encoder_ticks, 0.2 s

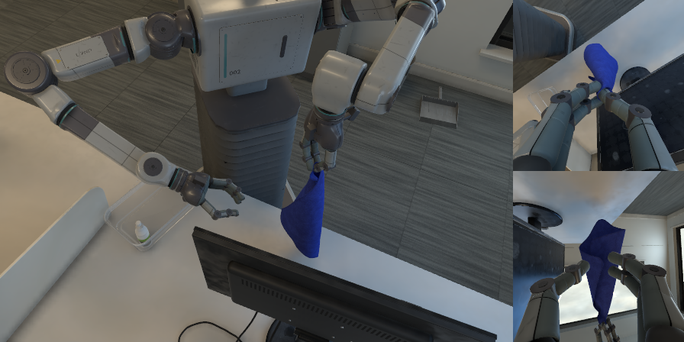R joints 57 88 -88 129 -8 11 -24, 473 -190 204, 47 78 -40, -85 52 0, 26, tips 0 -22 144, 12 21 146, -12 22 146. L joints 132 8 -115 64 -50 89 59, 558 -34 423, -1 0 -100, 98 19 -1, 0, tips 0 7 146, 12 -4 148, -12 0 146. Torso joints 246. Camera 1004 -353 1080, -56 23 -79, 33 94 4
2698,3052,1047,3514,1957,2172,1776,26,0,-22,144,12,21,146,-12,22,146,3551,2136,735,2781,1474,3064,2722,0,0,7,146,12,-4,148,-12,0,146,246

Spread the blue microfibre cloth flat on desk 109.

2714,3015,1045,3501,1916,2141,1827,26,0,-24,145,12,22,147,-12,23,147,3570,2133,711,2790,1496,3048,2836,0,0,-12,137,12,13,140,-12,10,140,245
